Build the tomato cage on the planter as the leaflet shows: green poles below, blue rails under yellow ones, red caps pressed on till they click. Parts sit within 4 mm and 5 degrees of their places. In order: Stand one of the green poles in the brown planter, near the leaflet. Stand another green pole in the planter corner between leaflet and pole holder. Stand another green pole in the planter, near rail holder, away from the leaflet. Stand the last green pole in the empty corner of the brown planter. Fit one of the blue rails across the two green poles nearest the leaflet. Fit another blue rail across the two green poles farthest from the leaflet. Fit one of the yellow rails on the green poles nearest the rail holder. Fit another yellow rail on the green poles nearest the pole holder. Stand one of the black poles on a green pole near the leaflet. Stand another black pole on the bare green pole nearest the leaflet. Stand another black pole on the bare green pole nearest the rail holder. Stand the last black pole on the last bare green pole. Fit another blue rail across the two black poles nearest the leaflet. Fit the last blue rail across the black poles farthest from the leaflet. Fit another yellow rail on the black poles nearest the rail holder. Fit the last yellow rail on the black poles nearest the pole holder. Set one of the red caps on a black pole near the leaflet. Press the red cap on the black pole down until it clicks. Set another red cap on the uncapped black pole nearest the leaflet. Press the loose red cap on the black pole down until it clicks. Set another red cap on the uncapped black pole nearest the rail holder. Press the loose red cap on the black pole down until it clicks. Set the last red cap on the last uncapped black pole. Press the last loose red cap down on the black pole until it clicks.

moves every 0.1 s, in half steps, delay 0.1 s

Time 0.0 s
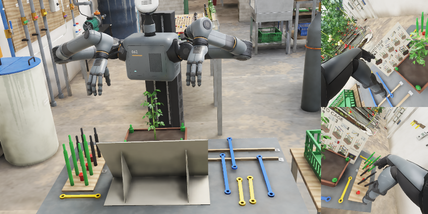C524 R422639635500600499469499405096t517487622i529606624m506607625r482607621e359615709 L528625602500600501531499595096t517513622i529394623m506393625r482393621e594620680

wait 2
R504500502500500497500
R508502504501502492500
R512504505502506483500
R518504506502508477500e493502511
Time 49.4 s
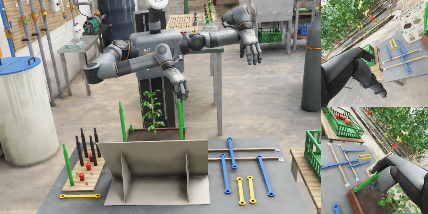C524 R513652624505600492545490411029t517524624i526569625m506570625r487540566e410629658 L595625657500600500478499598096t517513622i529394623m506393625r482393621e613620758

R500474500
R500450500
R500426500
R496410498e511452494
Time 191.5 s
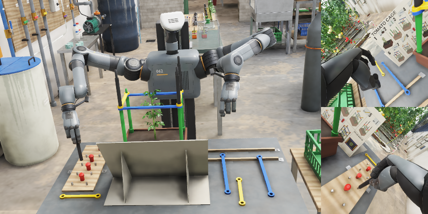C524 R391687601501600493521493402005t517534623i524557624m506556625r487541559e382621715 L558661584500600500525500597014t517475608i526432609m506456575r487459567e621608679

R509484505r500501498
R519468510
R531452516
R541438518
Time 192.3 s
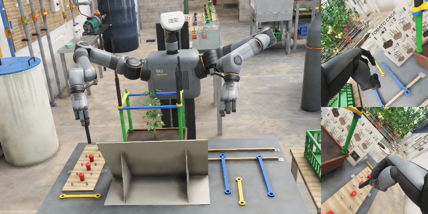C524 R404666608501600492521492402005t517534623i524557624m506556625r486542556e385617723 L558661584500600500525500597014t517475608i526432609m506456575r487459567e621608679

R554414525
R554414525
R553416524499500498500
R553414524
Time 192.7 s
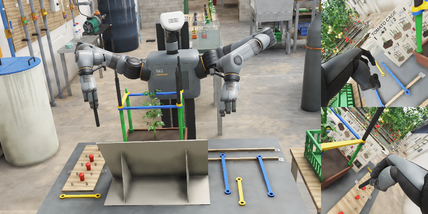C524 R416647613501600492521492402005t517534623i524557624m506556625r486542556e386616726 L558661584500600500525500597014t517475608i526432609m506456575r487459567e621608679

R554414525
R554416525
R553416524
R553416524
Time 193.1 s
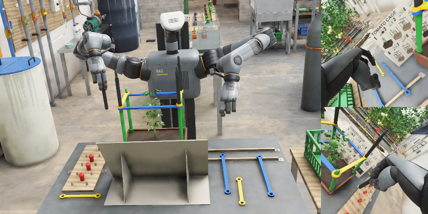C524 R428629619502600492520491402005t517534623i524557624m506556625r486542556e385616724 L558661584500600500525500597014t517475608i526432609m506456575r487459567e621608679

R554414525500500500500
R556416527
R557418525
R556424524
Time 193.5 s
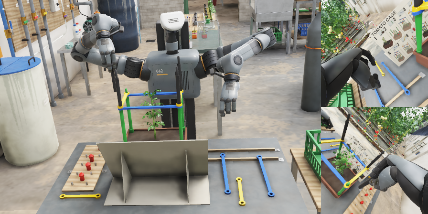C524 R440610624502600491520491402005t517534623i524557624m506556625r486542556e384614713 L558661584500600500525500597014t517475608i526432609m506456575r487459567e621608679

R550446523e512480451
R542472520
R524504514
R507528505
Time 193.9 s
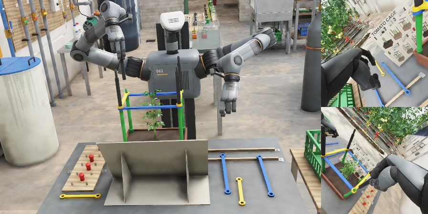C524 R451601629502600491521491403005t517534623i524557624m506556625r486542556e387611701 L558661584500600500525500597014t517475608i526432609m506456575r487459567e621608679

R497526500
hold
hold
hold
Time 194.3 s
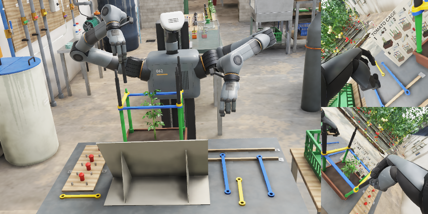C524 R451605629502600492520491403005t517534623i524557624m506556625r486542556e386612704 L558661584500600500525500597014t517475608i526432609m506456575r487459567e621608679

hold
hold
R500518500497498503500
R501536502495498504500
R501534502
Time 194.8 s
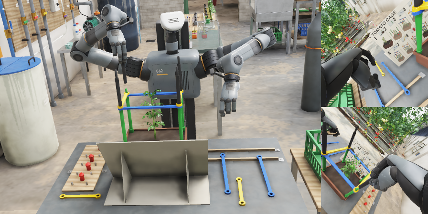C524 R451606629502600491521491403005t517534623i524557624m506556625r486542556e386612705 L558661584500600500525500597014t517475608i526432609m506456575r487459567e621608679

R500524500497500500500
R500516500
R500516500
R500516500
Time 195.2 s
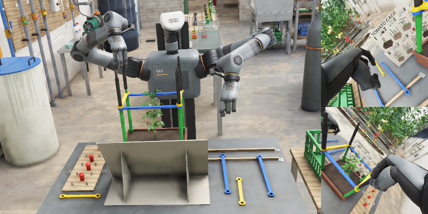C524 R451612629501599489522489403005t517534623i524557624m506556625r486542556e385613710 L558661584500600500525500597014t517475608i526432609m506456575r487459567e621608679

R500518500
R500520500
R500522500
R501514502
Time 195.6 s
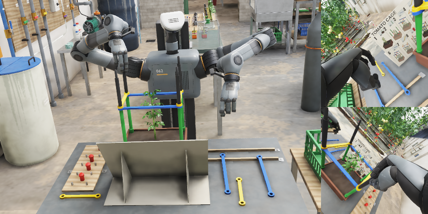C524 R451616629501599489522489403005t517534623i524557624m506556625r486542556e385614712 L558661584500600500525500597014t517475608i526432609m506456575r487459567e621608679

R501508502
hold
hold
Rt503525490i499486495m500485492
Rt501512497i499493498m500493497
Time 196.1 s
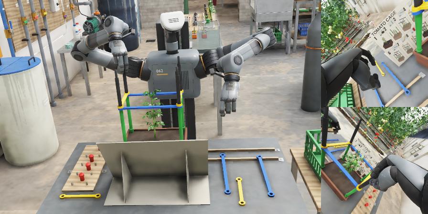C524 R451617629501599488521488403006t517534623i524557624m506556625r486542556e385614713 L558661584500600500525500597014t517475608i526432609m506456575r487459567e621608679

Rt500499500i500501500m500500501
R499506498m500501500
Rt500499500i500502500m500502500
Rt500499499i500502499m500502499
Rt500497500i500504500m500504500
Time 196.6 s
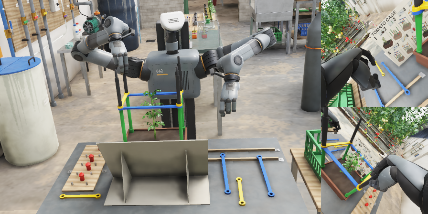C524 R451618629501599489522489403010t517532623i525559625m506558625r486542556e385614713 L558661584500600500525500597014t517475608i526432609m506456575r487459567e621608679

Rt500490500i501511500m500513499r500499504
Rr500498506
Rt500495501m500507500r500498508
Ri500502500
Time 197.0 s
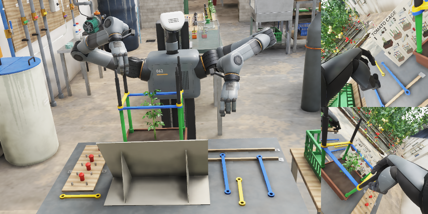C524 R451618629501599489522489403030t517523623i526569624m506570624r487541561e385614713 L558661584500600500525500597014t517475608i526432609m506456575r487459567e621608679

Rr500500504
Rt500501500
hold
R500498500r500500501
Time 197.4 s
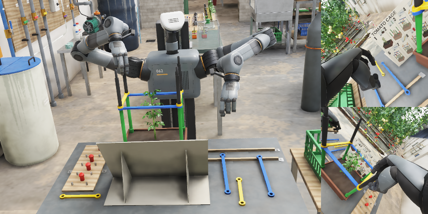C524 R451618629501599489522489403030t517524624i526570624m506570625r487540566e385614713 L558661584500600500525500597014t517475608i526432609m506456575r487459567e621608679

R500482500 L509512495500508500500
R500458500 L522530489501520502500
R502432499 L534546482501528502500
R500416497 L542554478501532502500
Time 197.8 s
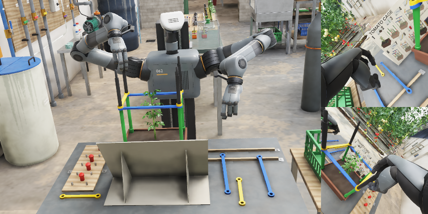C524 R450611629501599489521489403030t517524624i526570624m506570625r487540567e385613711 L561665582500600500535500594014t517475608i526432609m506456575r487459567e621609679

R472448494503504500500 L542558478501534502500
R434506492507506502500 L540556480501534502500
R410546491508508501500 L540554480501536502500
R408562493507510499500 L540554480500536500500
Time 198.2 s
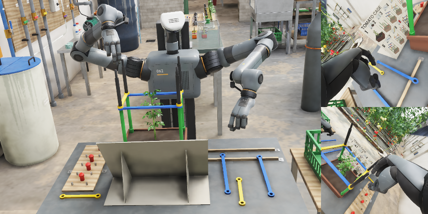C524 R442605628500600492519492402030t517524624i526570624m506570625r487540567e385613706 L571678577498600502557499582014t517475608i526432609m506456575r487459567e622611677

R417568493507510499500 L540556480502534499500
R424566493507508499500 L542558478503534500500
R431560492507508499500e504510546 L542558478501536502500
R440554493506508501500 L539558478501536502500
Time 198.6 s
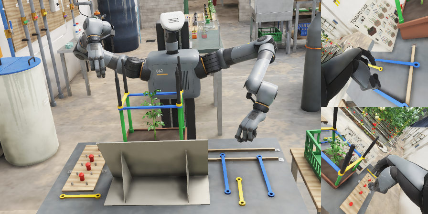C524 R423620627501600497512497401030t517524624i526570624m506570625r487540567e385615723 L580690573499600504576499564014t517475608i526432609m506456575r487459567e619615669

R462534495 L538558479502536499500
R486514499501502502500 L539558481502536499500
L538558479500534500500
L538560479500534500500e475568451
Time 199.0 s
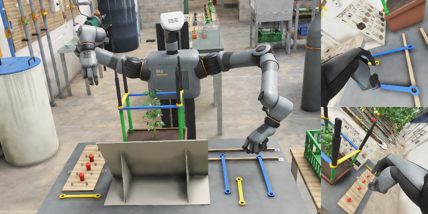C524 R416626626500600499509499400030t517524624i526570624m506570625r487540567e386616728 L588703569500600505591498542014t517475608i526432609m506456575r487459567e615624657

L534560482500534500500e471578449
L530562486502532499500e460576448
Re500498500 L520556489502524499500
L509546495500512500500
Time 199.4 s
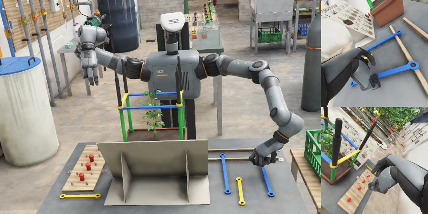C524 R417626626500600499509499400030t517524624i526570624m506570625r487540567e386617727 L594716565501600506598498518014t517475608i526432609m506456575r487459567e608639646

L503528500
R500500503 L501512502
hold
hold
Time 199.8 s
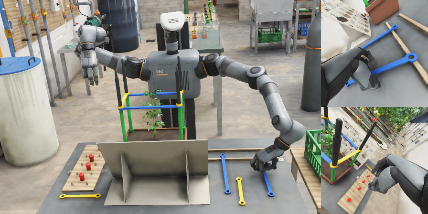C524 R417626626500600499509499400030t517524624i526570624m506570625r487540567e386616727 L595721565501600506599498515014t517475608i526432609m506456575r487459567e604644643

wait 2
L502512499t500496500i500504500
L502524499t500495500i500505500
L500520500
Li500505500
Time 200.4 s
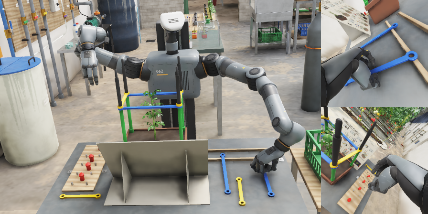C524 R417626626500600499509499400030t517524624i526570624m506570625r487540567e386616727 L595724565501600506599498515010t517472608i526435609m506456575r487459567e603646642

Li500505500
Lt500499500i500505500
Lt500498500i500505500
Lt500497500i500505500
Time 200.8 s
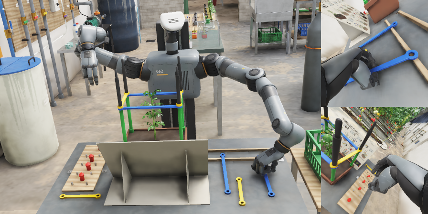C524 R417626626500600499509499400030t517524624i526570624m506570625r487540567e386616727 L595725565501600506599498515005t517470608i525441609m506456575r487459567e602647642

Lt500499499i500502499
Lt501493496i500506495m500500497r500500498
L500494500t502488494i499510493r500500497
L500488500t502487494i499511493m500500497
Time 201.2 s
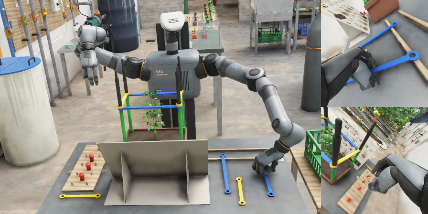C524 R417626626500600499509499400030t517524624i526570624m506570625r487540567e386616727 L595725565501600506599498515003t517469607i525443609m506456574r487459566e602647642

L500480500t502487495i499513493m500500497r500500497
L500476500m500500497r500500497
L500482500i499513492m500500497
Lm500500497r500500497
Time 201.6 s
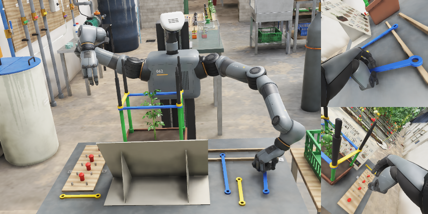C524 R417626626500600499509499400030t517524624i526570624m506570625r487540567e386616727 L595721565501600506599498515000t516467606i525444609m506456570r487459562e604644643

L500500500
Lm500500497r500499497
L500496500
L500480500500498500500i499513491m500500497r500499498
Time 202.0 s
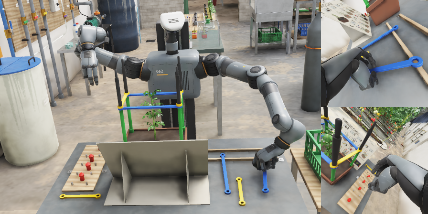C524 R417626626500600499509500400030t517524624i526570624m506570625r487540567e386616727 L595720565501600506599498515000t516467606i525444609m506456567r487459559e604644643

L500458500500492500500
L500436500500486500500
L500418503500484500500t504488496m500499499r500499499
L500404503498480501500
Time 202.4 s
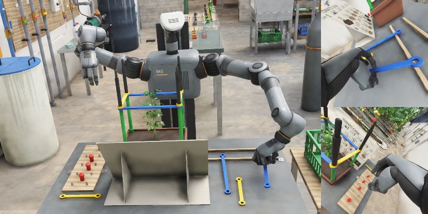C524 R417626626500600500509500400030t517524624i526570624m506570625r487540567e386616727 L595712565501600506598498521000t516467606i525444609m506456564r487458557e608639646

L501396502500478503500e524444535
L501392502500478503500
L498392501500478503500
L497390503501476502500
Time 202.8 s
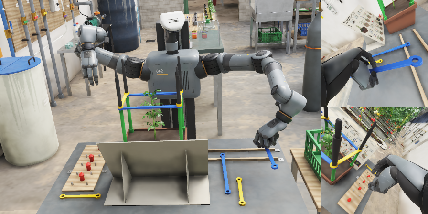C524 R417626626500600499509499400030t517524624i526570624m506570625r487540567e386616727 L595690565499600505593500536001t516466607i525444609m506455563r486457556e613628654

L495392504500476500500
L491392505498476501500e509460529
L484392506498478501500e503460526
L475396510498478501500
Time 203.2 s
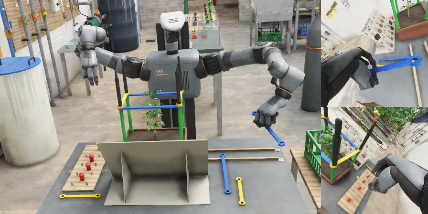C524 R417626626500600500509500400030t517524624i526570624m506570625r487540567e386616727 L594666565497600504585501552001t516466607i525444609m506455563r486457556e616619661

L467400514500478503500
L460400517500476503500
L453406521500476500500
L441414526498476501500
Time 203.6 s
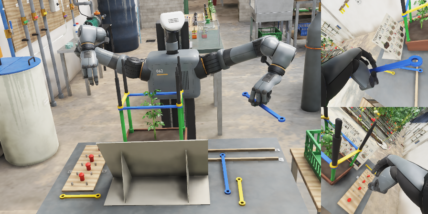C524 R417626626500600500509500400030t517524624i526570624m506570625r487540567e386616727 L587644568494600503575502566001t516466607i525444609m506455563r486457556e617613667

L429422530498476501500e499474524
L422430531498478501500
L416436530498478501500t505489496i499514490
L412442526498476501500
